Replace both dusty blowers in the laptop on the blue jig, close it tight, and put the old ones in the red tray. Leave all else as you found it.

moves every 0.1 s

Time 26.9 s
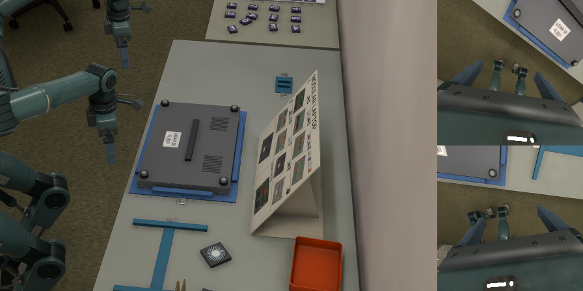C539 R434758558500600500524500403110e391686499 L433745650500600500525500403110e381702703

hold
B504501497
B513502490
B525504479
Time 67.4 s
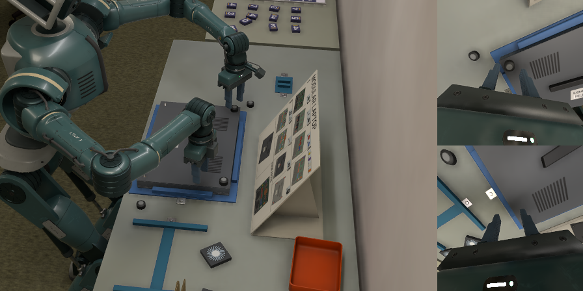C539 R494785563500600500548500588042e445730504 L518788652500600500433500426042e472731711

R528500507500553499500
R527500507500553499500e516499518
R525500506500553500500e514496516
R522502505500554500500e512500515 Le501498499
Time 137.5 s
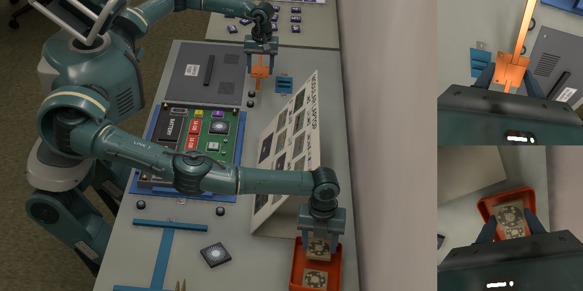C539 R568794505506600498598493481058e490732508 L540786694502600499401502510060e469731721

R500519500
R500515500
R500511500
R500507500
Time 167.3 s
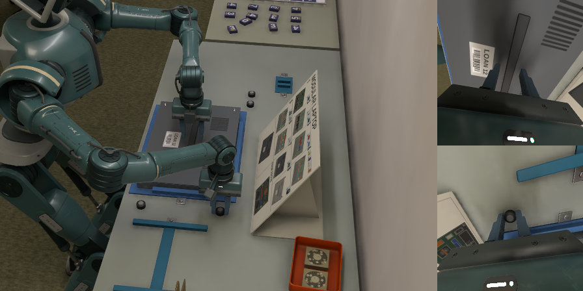C539 R506803546500600499401500511024e442733511 L486791613500600500599500490042e477735687

L511479516500478500500
L521483530500457500500
L527491540500447500500
L528497542500446500500
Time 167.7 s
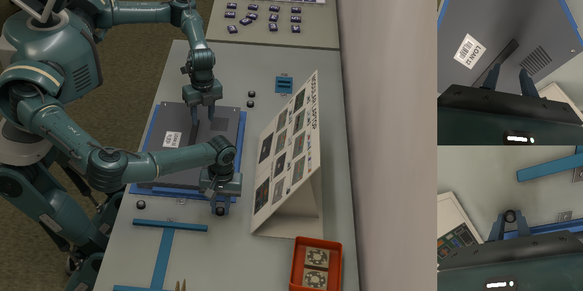C539 R506803546500600499401500511024e442733511 L495785626500600500587500550042e476732697

L529500544500445500500
L530500545500445500500
L530500544500446500500
L530500543500446500500
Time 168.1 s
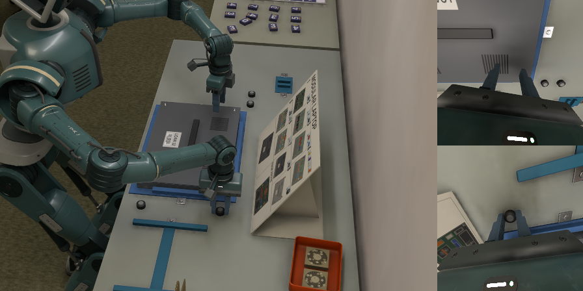C539 R506803546500600499401500511024e442733511 L507785646500600500523500597042e472732710

L530500544500446500500
L530500544500446500500
L530500544500445500500
L530500544500445500500
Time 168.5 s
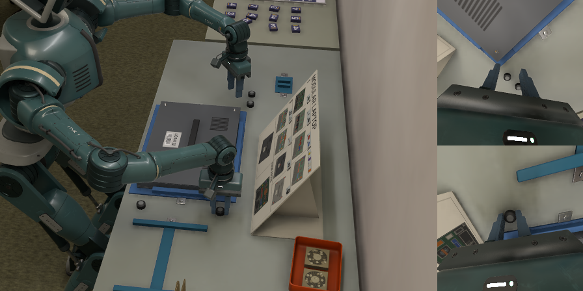C539 R506803546500600499401500511024e442733511 L520785665499600500445500583042e468732717

L529500543500446499500e495495510
L529502543501446499500
L526513538501446500500
L522524532500446500500
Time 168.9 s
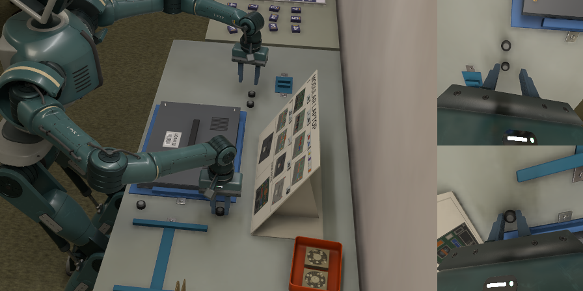C539 R506803546500600499401500511024e441734511 L531789683500600500401499517042e466732720

L514528519500446500500
L506525508500449499500
L501515501500469499500
L500505500500489500500
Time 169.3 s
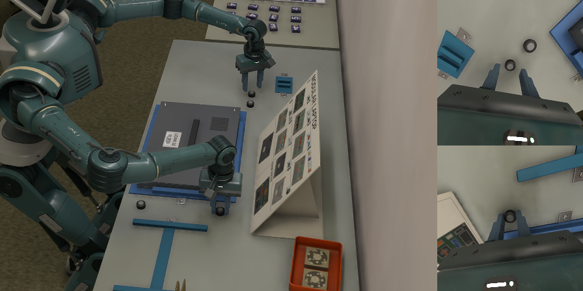C539 R506803546500600499401500511024e441734511 L534797686500600500408500460042e466737719

hold
hold
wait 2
L500505499
L500511499
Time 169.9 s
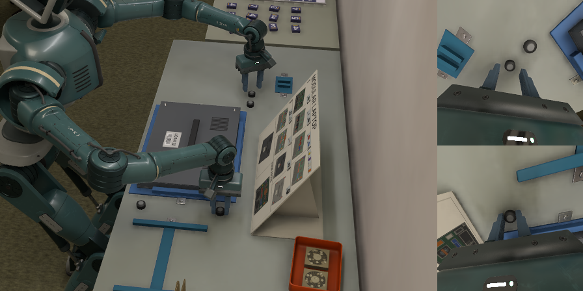C539 R506803546500600499401500511024e442734511 L534798686500600500409500460042e467737719

L501515499
L501513500
L500508500
L500503500
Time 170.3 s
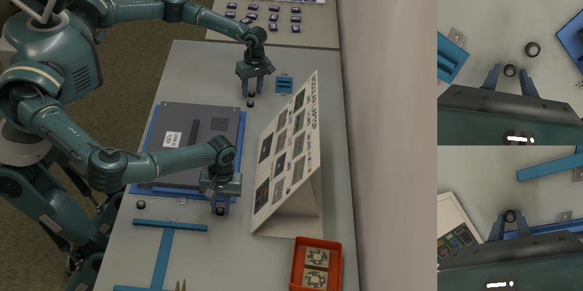C539 R506803546500600499401500511024e441734511 L534803686500600500409500460042e467739718

hold
L501500500500500499479
hold
L500501500
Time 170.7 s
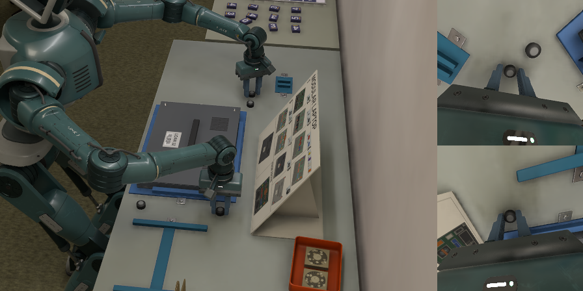C539 R506803546500600499401500511024e441734511 L534803686501600500408500460027e467739718

hold
hold
hold
R500491500 L500490500
R500482500500497500500 L499478499500501500500
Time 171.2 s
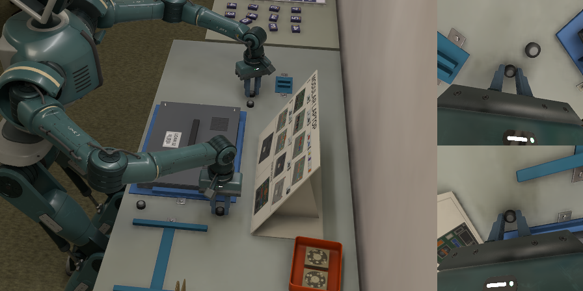C539 R506802546500600499401500511024e441733511 L534802686500600500408500460024e466739718

R500475501500480500500 L496465492500502500500
R501473503500463500500 L493461483
R503473510500455500500 L488469470500501501500
R505475518500453501500 L483482459500502501500
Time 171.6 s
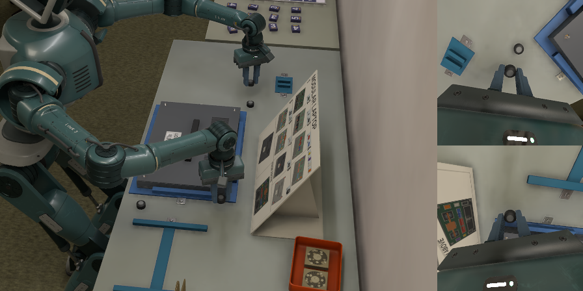C539 R507791548501600500406500467024e442729511 L531787679500600500408500462024e467733718

R506481524500452501500 L481492453
R507490526500452500500 L480498453500501500500
R508497528500452500500e515494517 L480501452500501500500
R508500528499453500500e515495519 L482503455500502500500
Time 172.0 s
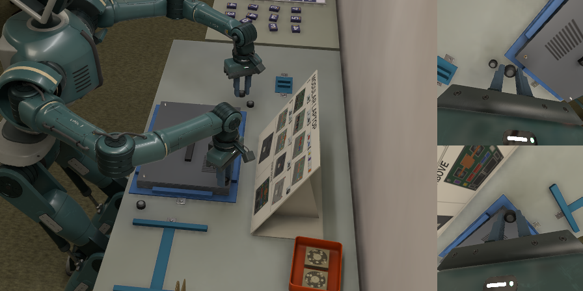C539 R510786559500600500451500413024e447726518 L523785658500600501407501464024e471733712

R507504526500453500500e513500517 L487509468
R506509522500453500500e511505516 L493515483
R504510513500453500500e506506509 L498512494499501500500
R501509505500455500500
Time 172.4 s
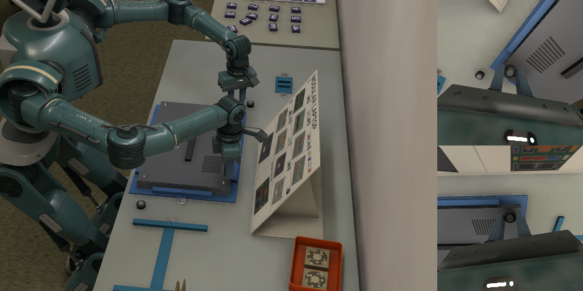C539 R512788568500600500519500402024e452727524 L520790649500600500406500465024e472735707

R500506500500472500500
hold
hold
R500500500500500500500
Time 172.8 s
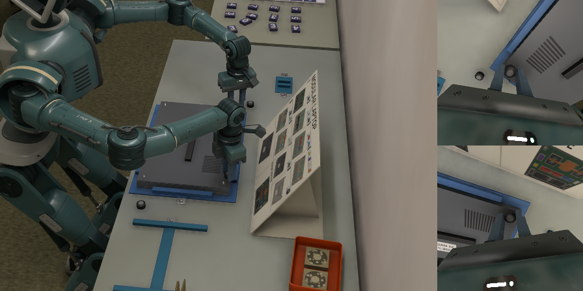C539 R512790568500600500543500410024e452728524 L519790649500600500406500466024e472736707

hold
R499500500
R496502498500498500500 L499502503500498500500
R493504496500496500500 L498504507500497501500
R492504495500496500500 L497505508500497501500
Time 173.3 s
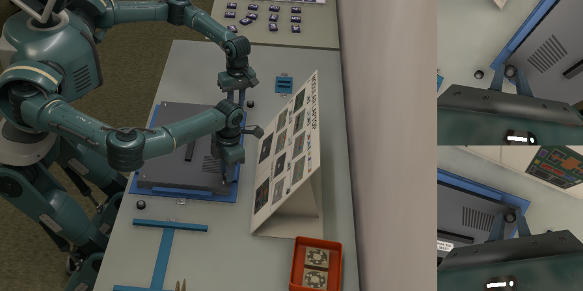C539 R510791568500600500545500411024e451728522 L519791650500600500407500463024e472736708

R493504496500496500500 L498504506500497500500
R496504497 L499504503
R498505498 L499504501
R499505499 L500505500
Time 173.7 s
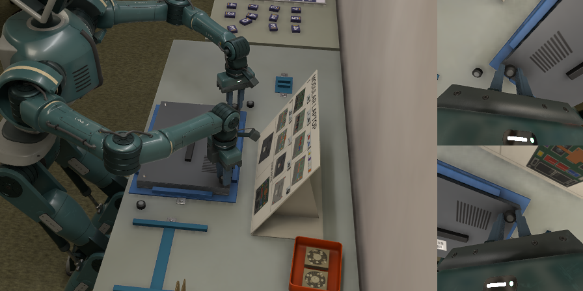C539 R508793566500600500549500413024e449729520 L518793652500600500408500461024e471737710

R500504500 L500504500
L500503500
R500502500
hold
hold
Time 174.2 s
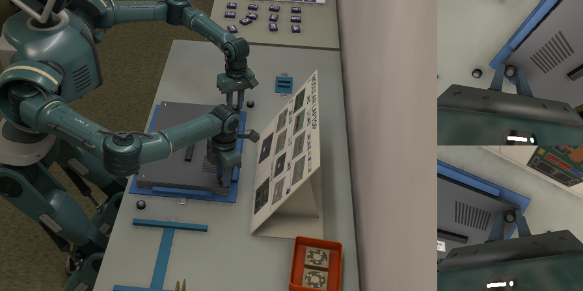C539 R508793566500600500549500413024e449730520 L518793652500600500408500461024e471737710

R500501500500525500500 L500501500501525500500
R500501500500550500500 L500500500501550500500
R500500500500560500500 L500500500500560501500
R500500500500560500500 L500500500500560500500
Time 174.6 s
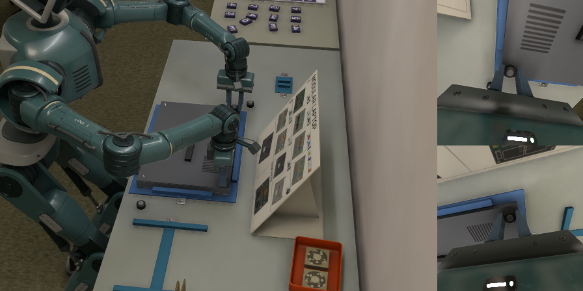C539 R508793566500600500482500402024e449730520 L518793652500600500404500529024e471737710

R500500500500560500500 L501500500500560500500
R500501500500560500500 L501500500500561500500
R500500500500560500500 L501500500501560500500
R500500500500560500500 L501500500501560500500e501494499
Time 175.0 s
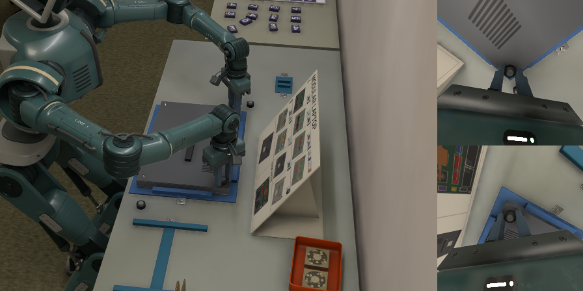C539 R508793566500600499412500453024e449731521 L518793652500600500462500593024e471736710

R500500500500561500500 L501500500500561500500
R500500500500561500500e500498500 L501500500500561500500
R500500500500561500500 L501500499501561500500
R500500500500561500500 L501500499500561500500
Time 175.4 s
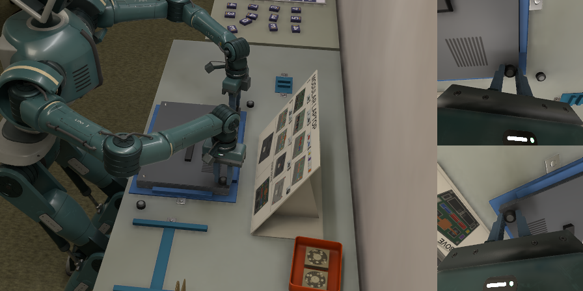C539 R508793566500600500408500540024e450731521 L518793652499600500550500587024e471734710

R500500501500561499500 L501500499500561500500
R500500501500560499500 L501500499500560500500
R500500500500561500500 L500500498500561500500
R500500500500560500500 L500500498500561500500
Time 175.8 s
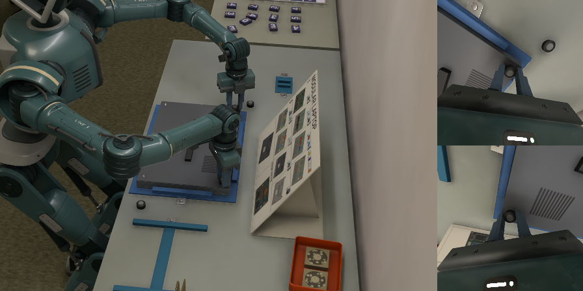C539 R508793566499600500474500597024e449731521 L518793652499600501599500515024e471733710

R500500500500561499500 L500500498500561500500
R500500500500561499500e499499499 L500500498500561500500
R500500500500561500500 L499500498500561500500
R500500500500560500500 L499500498500561500500
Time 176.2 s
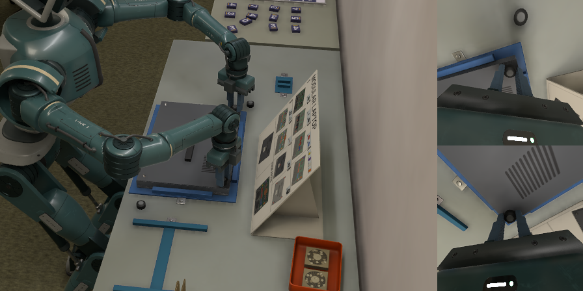C539 R508793566500600500560501580024e449732521 L519793652500600501573501432024e472733710

R500500500500560499500 L499500498500561500500
R500500500500560499500 L499500498500560501500
R500500500500561500500 L498500499500561501500
R500499500501561500500e499499499 L498499499500561501500
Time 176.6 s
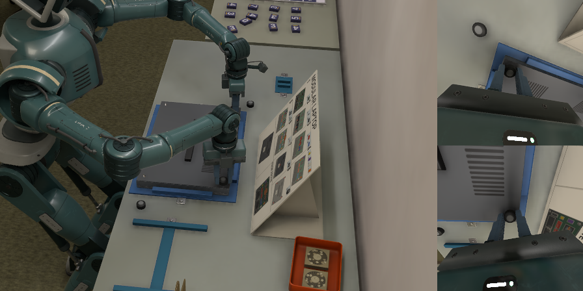C539 R508793566500600499600500503024e449733521 L519793652500600501492501400024e472732710

R500498500501560499500 L498498499500561501500
R500498500500556499500 L499498499500556501500
R500498500500536500500 L499497500500536500500
R500498500500514500500 L499497500500514500500
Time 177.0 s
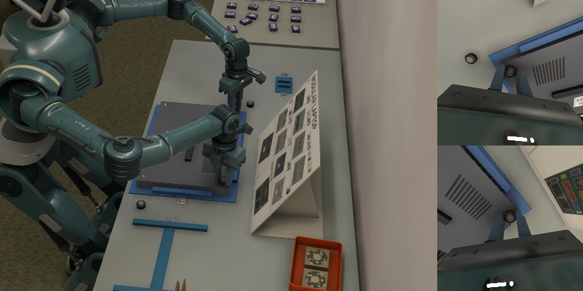C539 R508793566500600500582500442024e449733521 L519794652500600500433500425024e472732710

hold
hold
R500499500500501500514 L500499500500501500514
R500500500500498500500 L500500500500498500500
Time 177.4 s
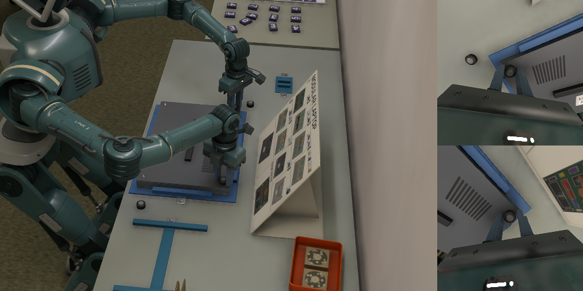C539 R508793566500600500581500441034e449733521 L519793652500600500433500426029e472732710

R499501500500476500500 L500500500500476500500
R499502500500453500500 L500501500500453500500
R500501500500442500500 L499501500500442500500e501499499
R500500500500440500500 L499501500500440500500
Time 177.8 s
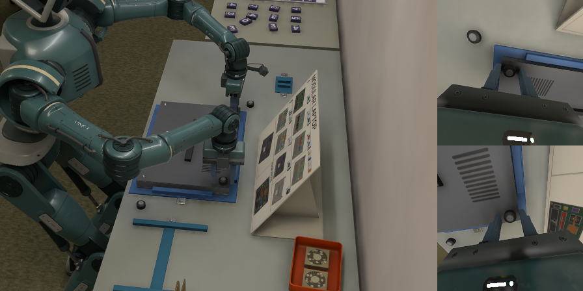C539 R508794566500600500600500505038e449733520 L518794652500600501494501400038e472732710

R500500500500440500500 L500500500500440500500
R500500500499440500500 L500500500500439500500
R500500500499440500500 L500500500500439500500
R500500500500440500500e501494500 L500500500500440500500
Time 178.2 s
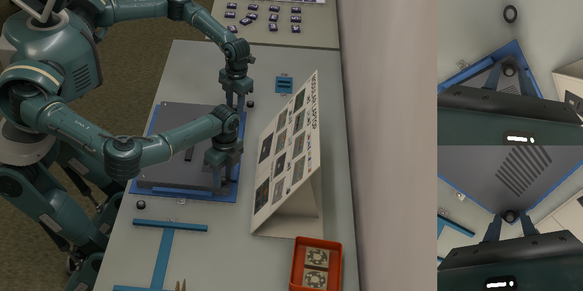C539 R508794566500600499558501581038e449732521 L518793652500600501575501434038e472732709

R500500500500439500500 L500500500500440500500
R500500500500439500500 L500500500500440499500
R500500500500440500500 L500500500500440499500e499498502
R500500500500440500500 L499501500500440500500
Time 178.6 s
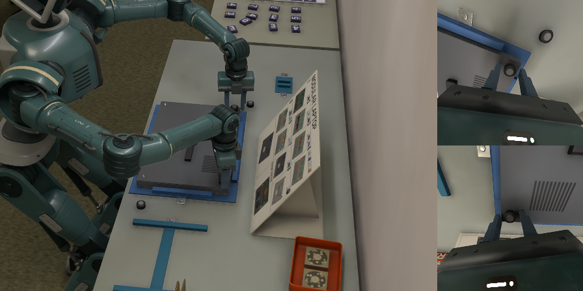C539 R508794566500600500473500596038e449731520 L518794652500600501599500516038e472733710

R500500500500439501500 L500500500500439500500
R500500500500439501500 L500500500500439500500
R500500500500440500500 L500500500500439499500
R500500500500439500500 L500500500500439499500
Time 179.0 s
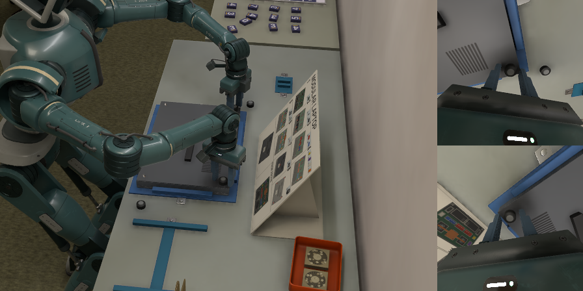C539 R508794566500600500408500538038e449731521 L518794652500600501548499588038e472734710

R500500500500440500500 L500500500500440500500
R500500500500440500500 L500500500500440500500
R500500499500440500500 L500500500500440500500
R500500500500440500500 L500500500500440500500
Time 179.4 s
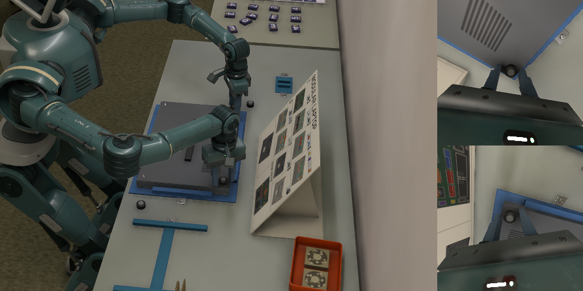C539 R508794566500600500412500452038e449731520 L518794652500600500461499592038e471735710

R500500500500439500500 L500500500500439500500
R500500500500439501500 L500500500500439500500e500500500
R500500500500439501500 L500500500500439500500
R500500500500439500500 L500500500500439499500
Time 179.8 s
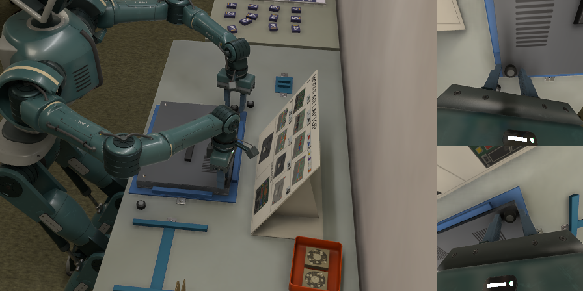C539 R508794566500600500484500401038e449731521 L518794652500600500404500527038e471736710

R500500500500439500500e499496499 L500500500500439500500
R500500500500444500483 L500500500500444500483
R500500501500464500500 L500500500500464500500
R500500500500489500500 L500500500500489500500
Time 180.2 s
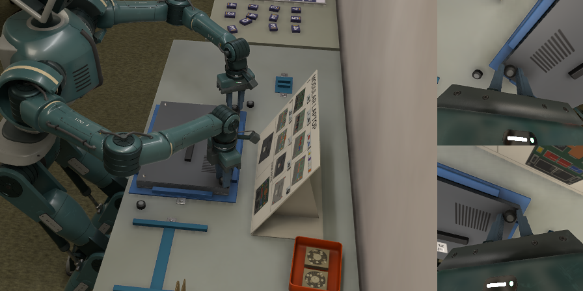C539 R508794566500600500547500412025e449730520 L518794652500600500407500463025e471737710

R500500500500521500500 L500500500500521500500
R500500500500547500500 L500500500500547500500
R500500500500559500500 L500500500500559500500
R500500500500560500500 L501500500500560500500
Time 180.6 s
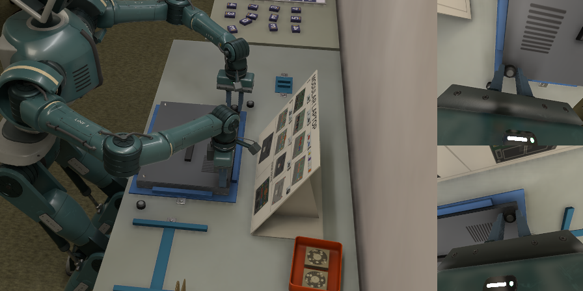C539 R508794566500600500482500402024e449730521 L518794652500600500404500529024e471736710

R500500500500560500500 L501500500500560500500
R500500500500561500500 L501500500500561500500
R500500500500561500500 L501500500500561500500
R500500500500561500500e499497499 L501500500500561500500
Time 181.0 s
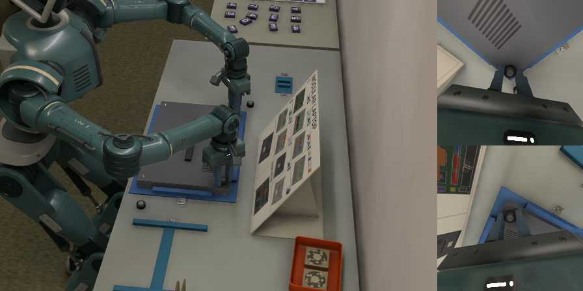C539 R508794566500600500412500453024e449731521 L518794652500600500463500593024e471736710

R500500500500560500500 L501500500501560500500
R500500500500561500500 L501500500501561500500
R500500500500561500500 L501500499500561500500
R500500500500561500500 L501500499500561500500
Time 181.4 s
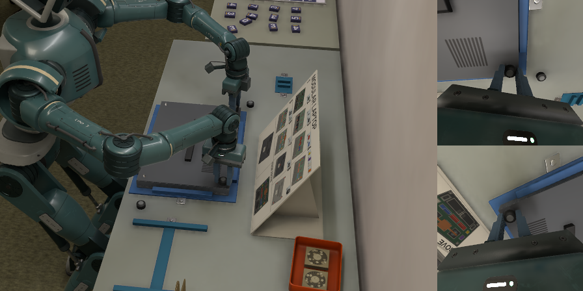C539 R508794566500600500409500541024e449731521 L518794652499600500550500587024e471735710

R500500500500560500500 L501500499500560500500
R500500500500560500500 L500500499500560500500e502494498
R500500500500560500500 L500500498500560500500
R500500500500561500500 L500500498500561500500
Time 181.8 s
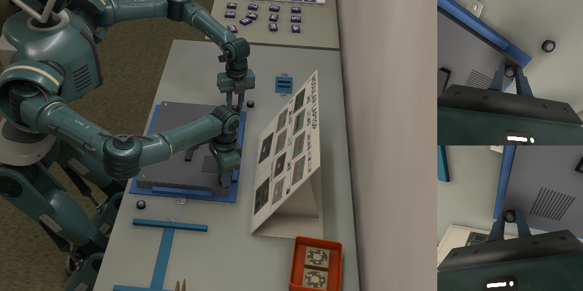C539 R508794566500600500474500597024e449732520 L519794652500600501599500516024e471733710

R500500500500561500500 L500500498500561500500
R500500500500561500500e500499500 L499500498500561500500
R500500500500561500500 L499500498500562500500
R500500500500560500500 L499500498500561500500
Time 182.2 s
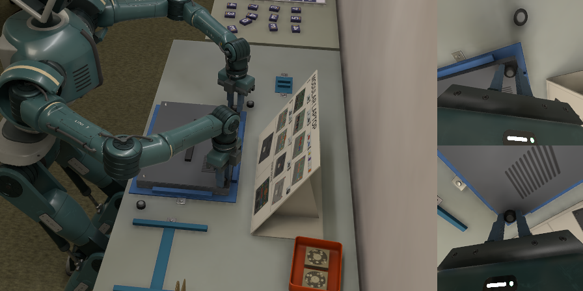C539 R508794566500600500560500580024e449732520 L519794652500600501574500432024e472732710

R500500500500560500500 L498500498500561501500
R500500501500561500500 L498500498500561501500
R500500501500561500500 L498500499500561501500
R500500501500561500500 L498500499500561501500
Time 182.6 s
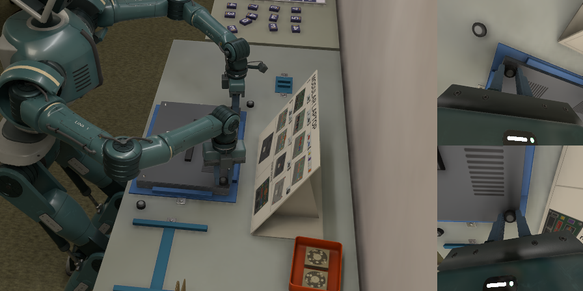C539 R508794566500600500600500503024e449733520 L519794652501600500493500400024e472732710

R500500500500560500500e500499500 L498500499500561501500
R500500500500556500500 L498500499501557501500
R500500500500536500500 L499500499501536501500
R500500500500514500500 L499500500501513501500
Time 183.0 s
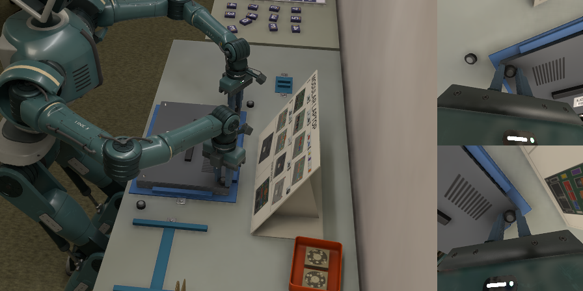C539 R508794566500600500581500442024e449733520 L519794652500600500434500425024e472732710

hold
L499500500500500500500
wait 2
R500500500500501500514 L499500500500501500514
R500500500500498500500 L499500500500498500500
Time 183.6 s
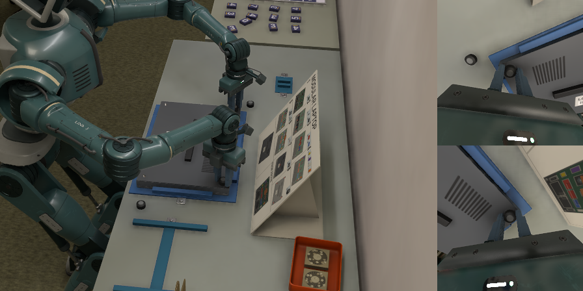C539 R508794566500600500581500441029e449733520 L519794652500600500433500426025e472732710

R500500500500476500500 L499500500500477500500
R500500500500453500500 L500500500500453500500
R500500500499442500500 L500500500500442500500
R500500500499440500500 L500500500500440500500
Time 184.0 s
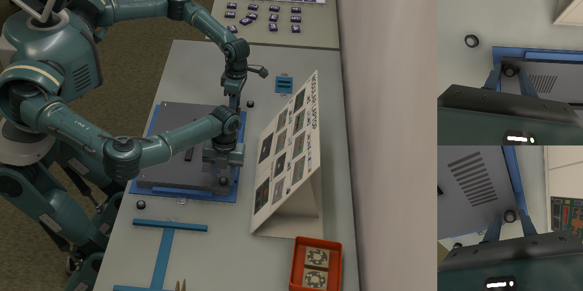C539 R508794566500600500600500494038e449733521 L518794652500600500483500401038e472732710

R500500500500439500500 L500500500500439500500e501498499
R500500500500439500500 L500500500500438500500
R500500500500440500500 L500500500500440500500
R500499500500440500500 L500500500500440500500
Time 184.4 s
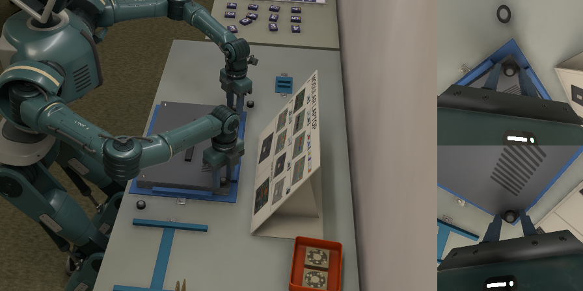C539 R508794566500600500567500574038e449732520 L518794652500600500566500425038e472732710

R500500500500439500500 L501500500500439500500
R500500500500440500500e502495501 L500500500500440500500
R500500500500439500500 L500500500500439500500
R500500500500439500500 L500500500500440500500
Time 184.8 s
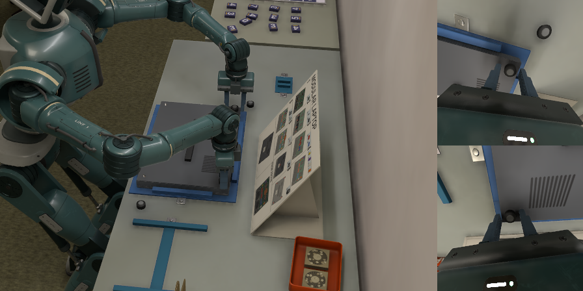C539 R508794566500600500484500599038e449731520 L518794652500600500600500506038e472733710

R500500500500439500500 L500500500500439500500
R500500500500440500500 L500500500500440500500
R500500500499440500500 L500500500501440500500
R500500500499440500500 L500500500501440500500e500499499
